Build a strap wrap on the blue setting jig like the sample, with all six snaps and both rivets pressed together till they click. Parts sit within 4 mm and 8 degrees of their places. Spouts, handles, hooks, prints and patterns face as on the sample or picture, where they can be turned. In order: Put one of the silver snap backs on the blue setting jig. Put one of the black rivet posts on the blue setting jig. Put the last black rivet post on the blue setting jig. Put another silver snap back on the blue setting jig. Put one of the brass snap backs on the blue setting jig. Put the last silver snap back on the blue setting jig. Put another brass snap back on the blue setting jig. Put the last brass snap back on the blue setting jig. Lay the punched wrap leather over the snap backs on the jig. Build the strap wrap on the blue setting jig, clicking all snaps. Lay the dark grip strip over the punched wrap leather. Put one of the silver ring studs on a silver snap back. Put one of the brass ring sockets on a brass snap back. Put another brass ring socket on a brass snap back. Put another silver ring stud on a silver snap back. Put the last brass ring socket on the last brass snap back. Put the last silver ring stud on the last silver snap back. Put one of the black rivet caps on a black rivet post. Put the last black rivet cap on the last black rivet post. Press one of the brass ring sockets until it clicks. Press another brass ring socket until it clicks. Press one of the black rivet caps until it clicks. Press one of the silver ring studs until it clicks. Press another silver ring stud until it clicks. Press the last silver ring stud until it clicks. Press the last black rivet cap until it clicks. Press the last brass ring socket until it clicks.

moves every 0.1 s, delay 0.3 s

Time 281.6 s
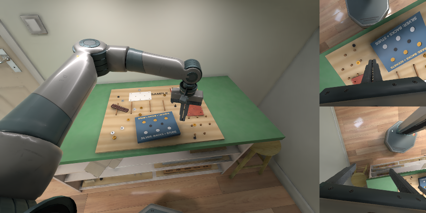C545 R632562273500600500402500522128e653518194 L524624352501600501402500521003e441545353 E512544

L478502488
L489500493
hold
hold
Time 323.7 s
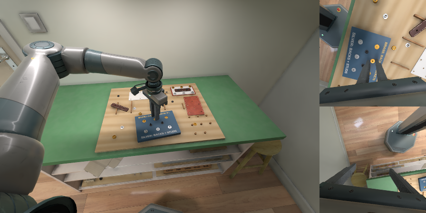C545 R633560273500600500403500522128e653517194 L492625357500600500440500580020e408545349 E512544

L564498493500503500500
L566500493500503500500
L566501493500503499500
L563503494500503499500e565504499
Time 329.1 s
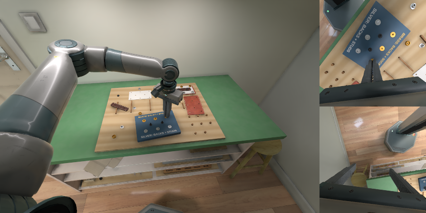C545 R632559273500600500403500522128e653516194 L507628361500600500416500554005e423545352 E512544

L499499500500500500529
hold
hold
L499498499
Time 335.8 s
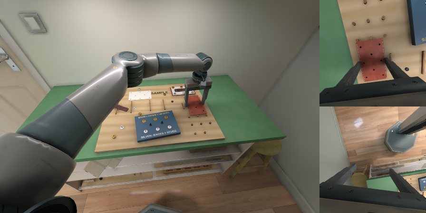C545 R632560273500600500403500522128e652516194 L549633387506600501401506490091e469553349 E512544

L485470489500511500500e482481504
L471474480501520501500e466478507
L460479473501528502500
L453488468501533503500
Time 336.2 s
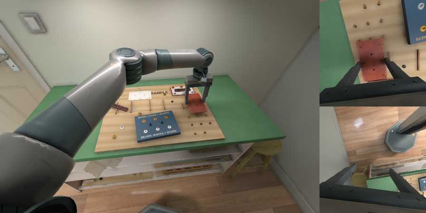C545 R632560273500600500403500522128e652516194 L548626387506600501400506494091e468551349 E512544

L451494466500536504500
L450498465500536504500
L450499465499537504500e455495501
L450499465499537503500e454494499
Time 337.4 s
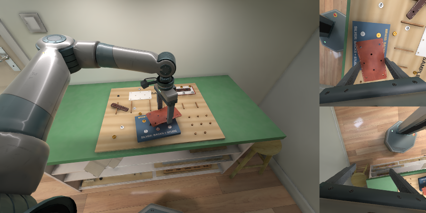C545 R632560273500600500403500522128e653517194 L501620354501600501461500592091e418541351 E512544

L495502496500503500500
hold
hold
L499503500
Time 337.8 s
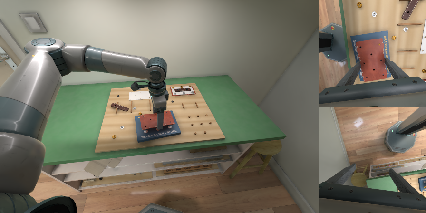C545 R633560273500600500403500522128e653517194 L494622349500600500478500598091e410543349 E512544

L499507500
L498511499
L499512499e502504501
L499511499
L499510500
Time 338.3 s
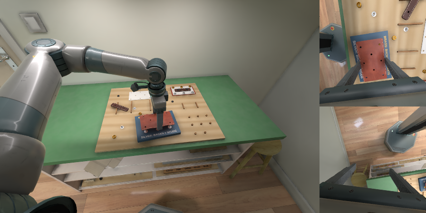C545 R632560273500600500403500522128e653517194 L494623349500600500478500598091e410544349 E512544

L499507500
L499505499
hold
hold
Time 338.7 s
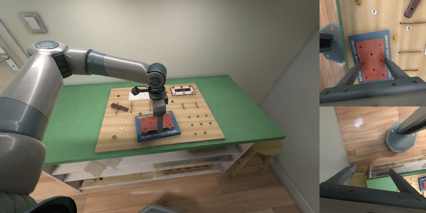C545 R632560273500600500403500522128e653517194 L494627349500600500478500598091e410545349 E512544

hold
L499499500500500500506
hold
L499498499
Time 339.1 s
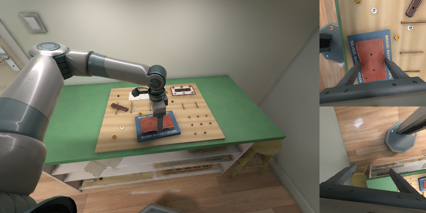C545 R632560273500600500402500522128e653517194 L494629349500600500478500598091e411546350 E512544

L499490499
L498482500
L496480507
L492485515
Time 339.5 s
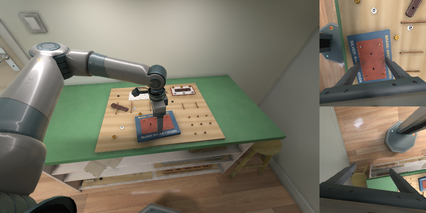C545 R632560273500600500403500522128e653517194 L494629349500600500478500598097e411546350 E512544

L486490530500501500500
L480494542500502500500
L476496550500503500500
L475498552
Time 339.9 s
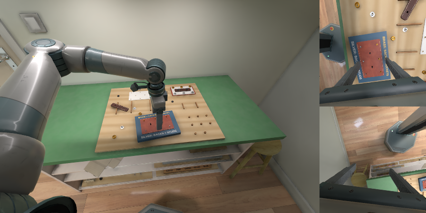C545 R632560273500600500403500522128e653517194 L493623352500600500478500598097e409543349 E512544

L475499553501502500500e494501498
L475499553501502500500e497500499
L475499554501503500500
L475499554501503500500
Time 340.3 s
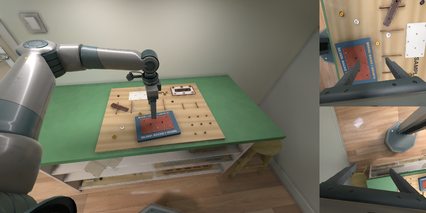C545 R632560273500600500403500522128e653517194 L486622368500600499481501598097e404544347 E512544

L475501554501503500500
L475502553
L477506549501502500500
L479509543501502500500
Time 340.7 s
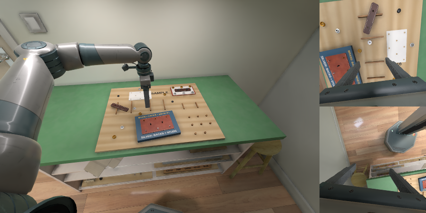C545 R633560273500600500403500522128e653517194 L478622388500600499484501599097e403545347 E512544

L484513533e513508504
L490514522
L495511511
hold
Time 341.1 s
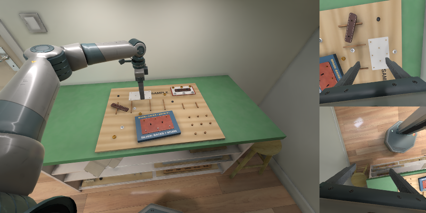C545 R633560273500600500403500522128e653517194 L469623406500600499487501599097e407548348 E512544

hold
hold
L501500499501501500494
L503502500
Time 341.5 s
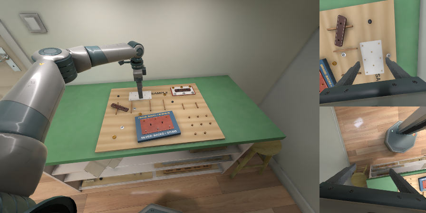C545 R633560273500600500402500522128e653517194 L467628412500600499488501599097e410550349 E512544

L504506500
L503510500
L501512499
L499511499
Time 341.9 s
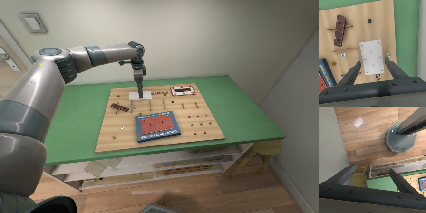C545 R633560273500600500402500522128e653517194 L468628412500600500489500599091e410551349 E512544

L499508499
L499504500
L499502499
L499500499
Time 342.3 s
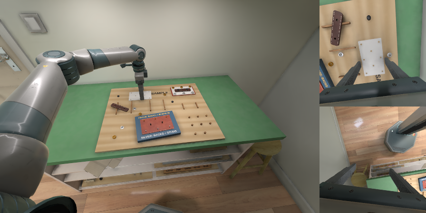C545 R633560273500600500403500522128e653517194 L468632412500600500489500599091e411553350 E512544

hold
hold
L499499499500500500493
L498499499
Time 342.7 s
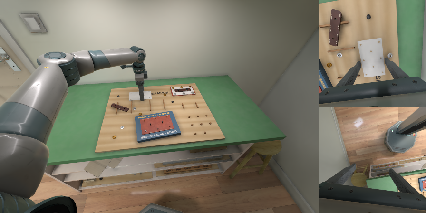C545 R633560273500600500403500522128e653517194 L468634412500600500489500599091e411554350 E512544

hold
hold
hold
hold
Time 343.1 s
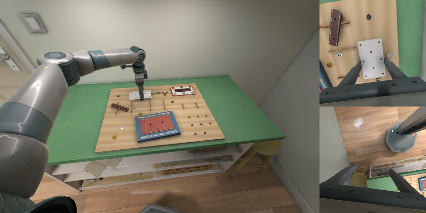C545 R633560273500600500402500522128e653517194 L468634412500600500489500599084e411554350 E512544

L499481499
L500464498
L502455492e497475498
L506461483
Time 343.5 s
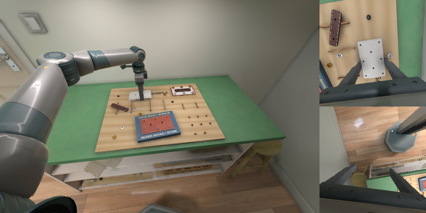C545 R633560273500600500403500522128e653517194 L468634412500600500489500599084e411554350 E512544

L512470469500499500500
L518477458500498500500
L522487449500497500500
L523493446499497500500
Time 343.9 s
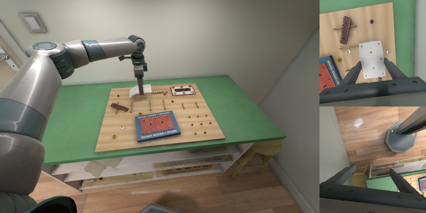C545 R633560273500600500402500522128e653517194 L470619408500600500489500599084e409546349 E512544

L524498445499497500500e496495498
L524499445e499495499
L524500444499498500500e502494500
L524501444499497500500e507497502
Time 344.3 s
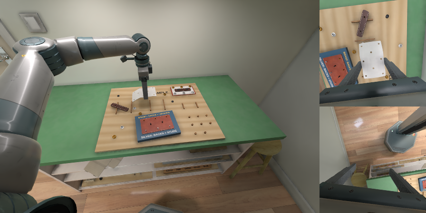C545 R633560273500600500403500522128e653517194 L478614391500600501485499599084e405542347 E512544

L524501444499497499500e511497503
L524501446499497499500e514498504
L522502449e514497504
L520503454499498500500
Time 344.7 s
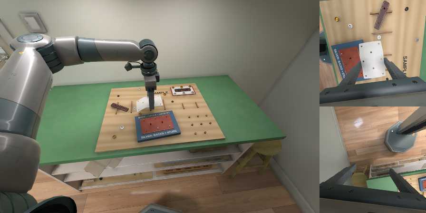C545 R633560273500600500403500522128e653517194 L486615371499600501482499598084e405540347 E512544

L514505465499498500500
L509506477
L504505488
hold
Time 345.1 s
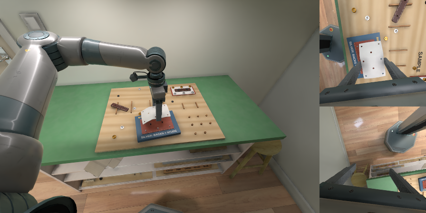C545 R633560273500600500403500522128e653517194 L494616354500600501479499598084e409538348 E512544

hold
hold
L499505499
L498512498
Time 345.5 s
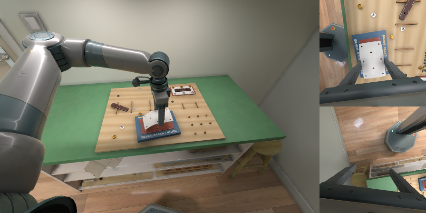C545 R632560273500600500403500522128e653517194 L496617350500600500478499598084e412539349 E512544

L498518498
L498519499
L499517500
L499515500
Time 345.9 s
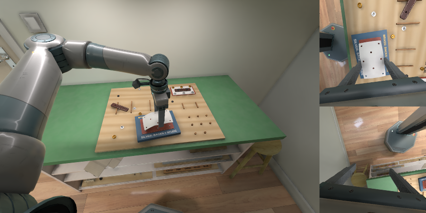C545 R632560273500600500403500522128e653517194 L496620349500600500478500598084e412540349 E512544

L499512499
L499508499
L499504499
hold
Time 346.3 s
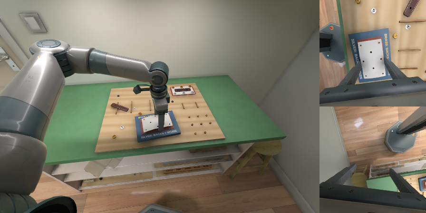C545 R632560273500600500403500522128e653517194 L496626349500600500478500598084e412544350 E512544

hold
hold
L499499499500500500505
hold
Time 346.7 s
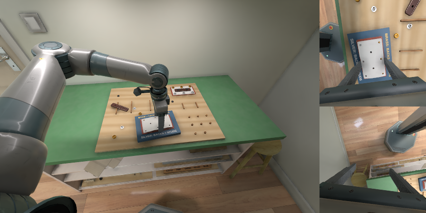C545 R632560273500600500403500522128e653517194 L496628349500600500478500598084e412546350 E512544

hold
hold
L499495500
L499488500
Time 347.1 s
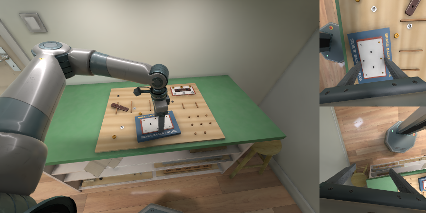C545 R632560273500600500403500522128e653517194 L496628349500600500478500598089e412546350 E512544

L495483502500501499500
L488484505500504499500
L475488513500508500500
L461492521500512500500e465495488
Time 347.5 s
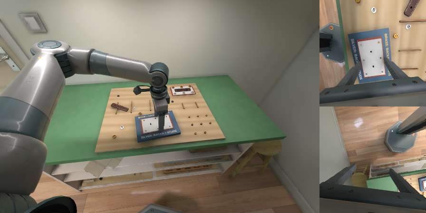C545 R632560273500600500403500522128e653517194 L496626349500600500478500598089e412545350 E512544

L451495528500515500500
L445498530500517500500
L444499531500517500500
L444499531500518500500
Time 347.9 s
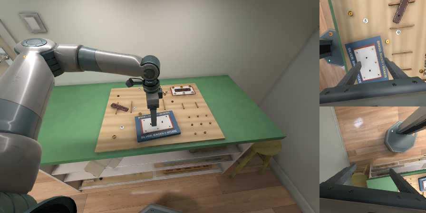C545 R632560273500600500403500522128e653517194 L486622355500600500489500599089e404543347 E512544

L444500531500518500500e464502480
L444501531501518501500
L446504530501517501500
L450506528501516500500
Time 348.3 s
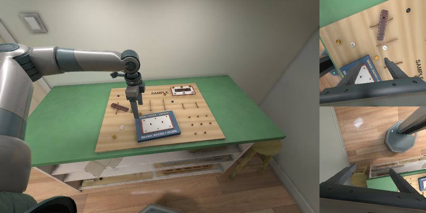C545 R633560273500600500403500522128e653517194 L467622366501600499511501599089e388544340 E512544

L459511523500513500500
L470514516501509500500
L483513509501505501500
L492507504
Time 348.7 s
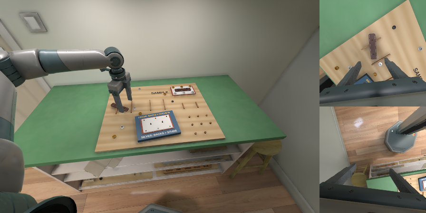C545 R633559273500600500403500522128e653517194 L449623377501600500531500595089e377545334 E512544

hold
hold
L500499499500500500500
hold
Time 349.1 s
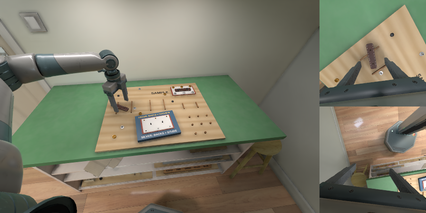C545 R633559273500600500403500522128e653517194 L443627381500600500537500593089e374548332 E512544

L497499500500500500460
L491500501500499500460
L488502502500498500460
L489505502500497500485
L492507501
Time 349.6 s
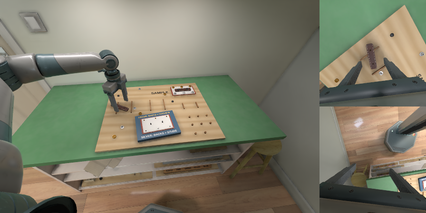C545 R633559273500600500403500522128e653517194 L442627381500600500537500593068e374548332 E512544

L496508500
L498506500
L499504500
hold
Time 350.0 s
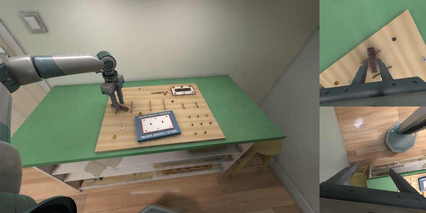C545 R633559273500600500403500522128e653517194 L439629382500600500535500594038e373549330 E512544

hold
hold
L499499499500500499488
hold
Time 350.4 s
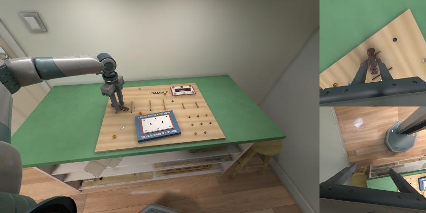C545 R633559273500600500403500522128e653517194 L438631382500600500535500594038e372550330 E512544

hold
hold
hold
hold
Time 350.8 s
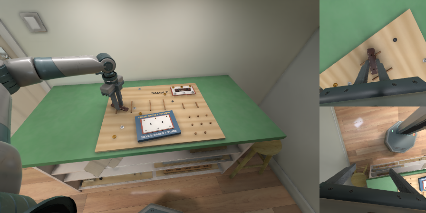C545 R633559273500600500403500522128e653517194 L438631382500600500535500594027e372550330 E512544

hold
L499491500e503493502
L501482499
L507472495500498500500
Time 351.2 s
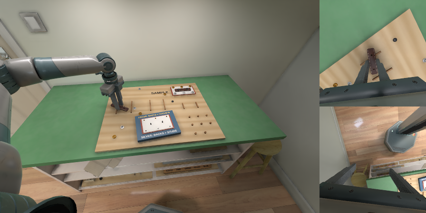C545 R633559273500600500403500522128e653517194 L438631382501600500535500594028e372550330 E512544

L516469488500495500500
L531472480500491501500
L544478473500487500500
L553487468500484500500e526490518
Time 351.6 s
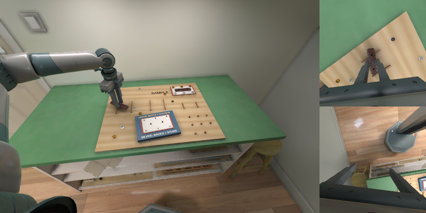C545 R633559273500600500403500522128e653516194 L440624381501600500533500594028e372547330 E512544

L556493465500483500500e531489520
L557498465500483500500
L556499465499483500500
L556500465499483499500
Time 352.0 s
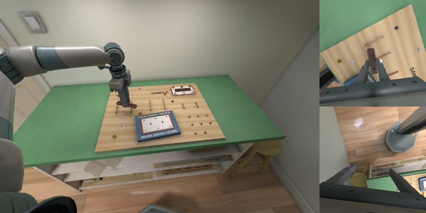C545 R633560273500600500403500522128e653517194 L455617372500600500518500598028e378543334 E512544

L555500465499483499500
L552502467500484499500e545496519
L546503471500486500500e544497517
L534505478500490500500e533498512
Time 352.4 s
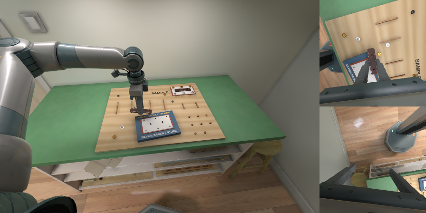C545 R633560273500600500403500522128e653517194 L476617359500600500497500600028e391541342 E512544

L522506486500493499500
L511504493
L503502496
L500500498
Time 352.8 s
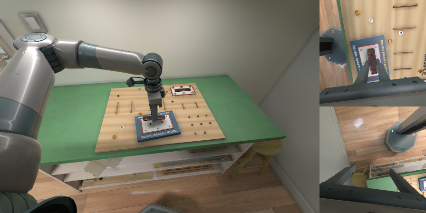C545 R633560273500600500403500522128e653517194 L491619350499600500481499598028e406539348 E512544

hold
hold
L499506499
L499513499
L498517499
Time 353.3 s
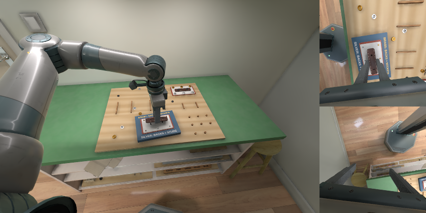C545 R632560273500600500402500522128e653517194 L493620349500600500479500598028e409540349 E512544

L499515500500500500500
L499511500
L499508499
hold
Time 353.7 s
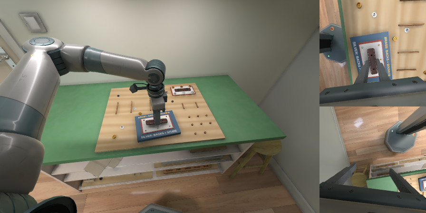C545 R632560273500600500403500522128e653517194 L493624349500600500479500598028e409542349 E512544

hold
hold
hold
hold
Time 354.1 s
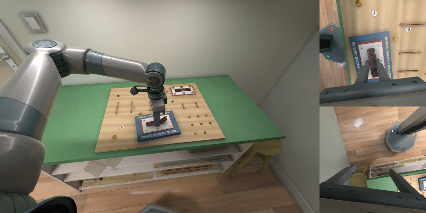C545 R633560273500600500403500522128e653517194 L493626349500600500479500598026e410544349 E512544

hold
L499499500500500500500
hold
hold
L499500499
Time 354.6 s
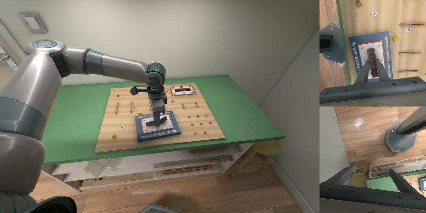C545 R632560273500600500403500522128e653517194 L493626349500600501479499598026e410544349 E512544

hold
L499500499500500500508
L498500499
hold
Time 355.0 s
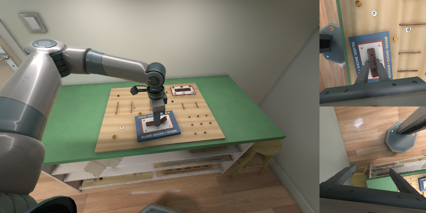C545 R632560273500600500403500522128e653516194 L493626349500600500479500598026e410544349 E512544

hold
hold
hold
L499499499
